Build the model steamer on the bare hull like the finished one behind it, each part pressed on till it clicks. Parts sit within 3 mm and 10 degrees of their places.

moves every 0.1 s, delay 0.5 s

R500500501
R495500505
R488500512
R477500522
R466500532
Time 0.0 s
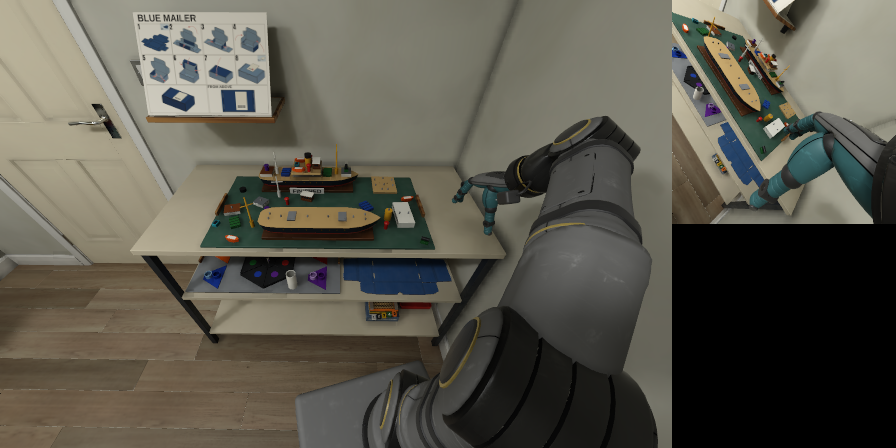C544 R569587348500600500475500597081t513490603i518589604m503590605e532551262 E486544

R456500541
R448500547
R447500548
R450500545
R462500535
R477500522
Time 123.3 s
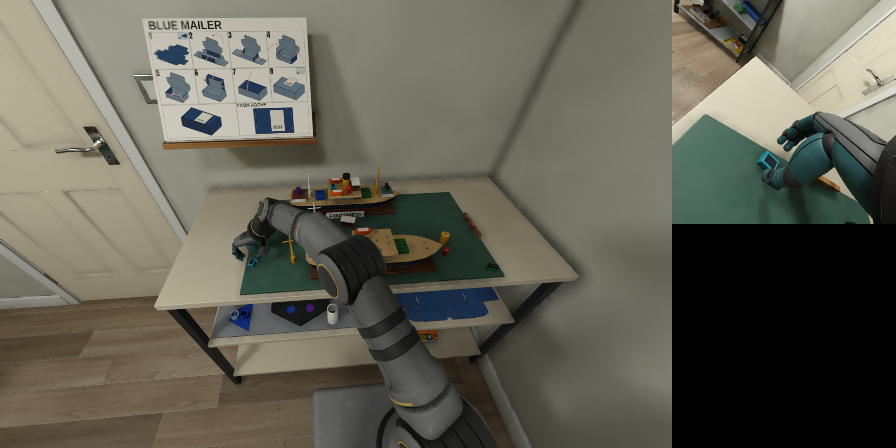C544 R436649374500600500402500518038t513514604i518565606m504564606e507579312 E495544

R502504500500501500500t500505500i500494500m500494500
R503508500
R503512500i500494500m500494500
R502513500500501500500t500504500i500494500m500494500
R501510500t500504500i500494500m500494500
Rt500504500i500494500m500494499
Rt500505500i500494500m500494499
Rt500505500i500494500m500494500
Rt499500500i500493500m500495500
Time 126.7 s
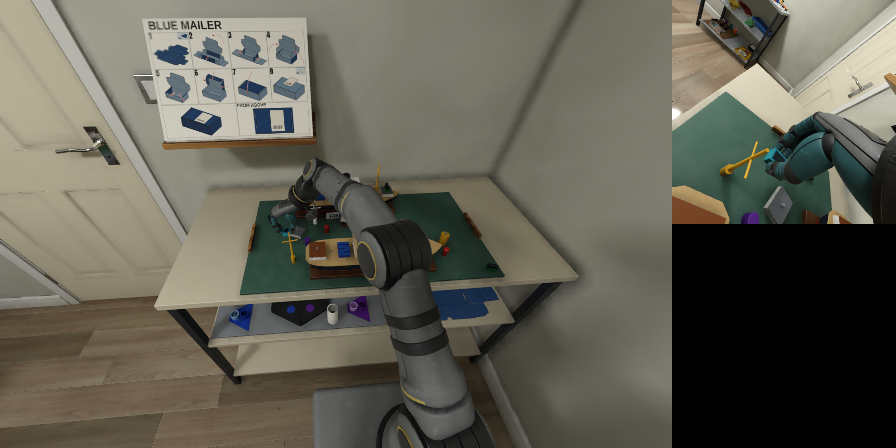C544 R467628383500600500400500509014t513523605i518549605m503550605e521570312 E495544

R571496481500493500500
R561502482500494500500
R544510487
R528514492499497499500
R514512496
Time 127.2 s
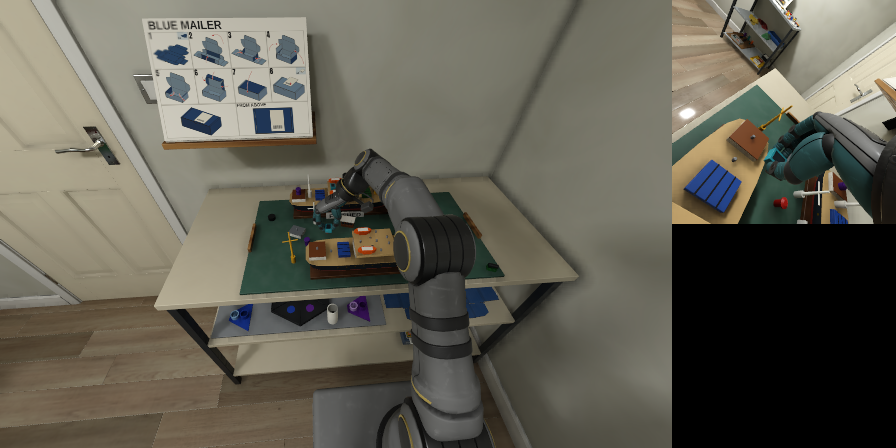C544 R498624381499600500400499499014t513523605i518549605m503550605e533564309 E495544

hold
R502503500
R501501500500500500500
hold
R500500500
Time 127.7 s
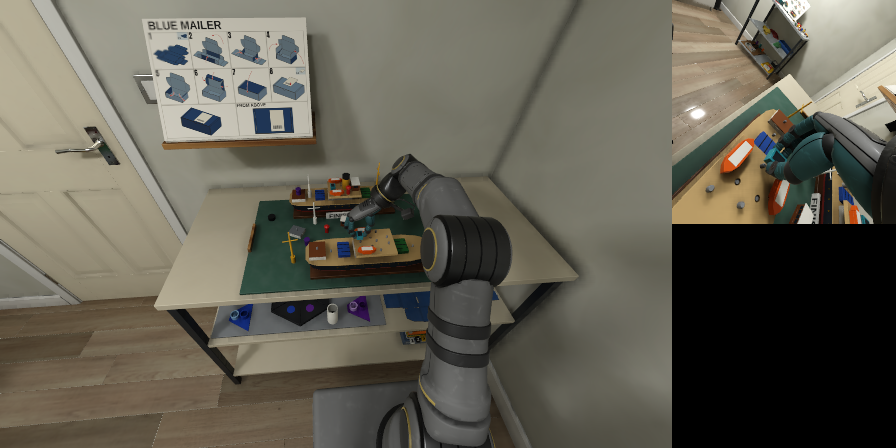C544 R517626376499600500400499492014t513523605i518549605m503550605e541561305 E495544

hold
hold
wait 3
R500502500501499500500
R499505500
R499507500
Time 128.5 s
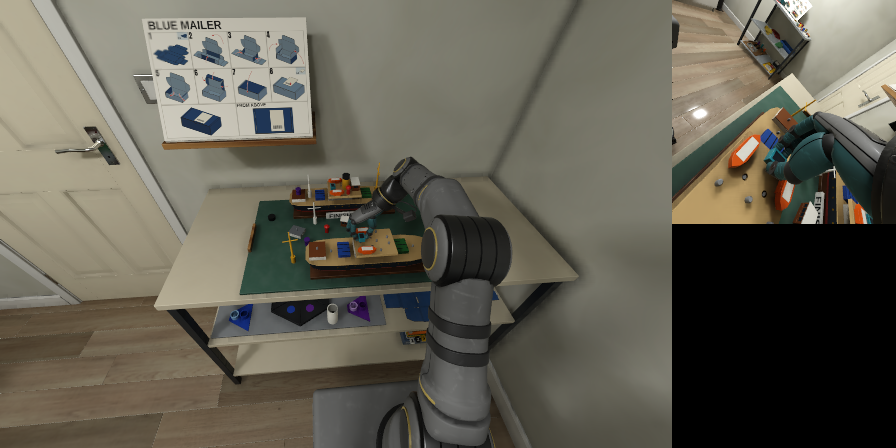C544 R518628376500600500400500492014t513523605i518549605m503550605e541561306 E495544

R499507500501499500500
R500507500
R500506500
R500505500
hold
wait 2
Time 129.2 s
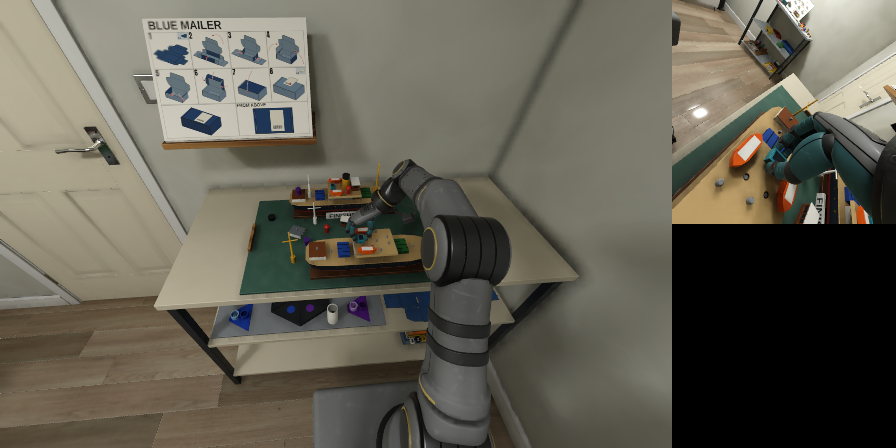C544 R517629376500600501400500491014t513523605i518549605m503550605e541561306 E495544

Rt501506499i500497499m500498499
Rt500501500i500500501m500500501
Rt500499500i500501500m500501500
Rt500498500i500501500m500502500
Ri500502499m500503499
Rt500498500i500503500m500503500
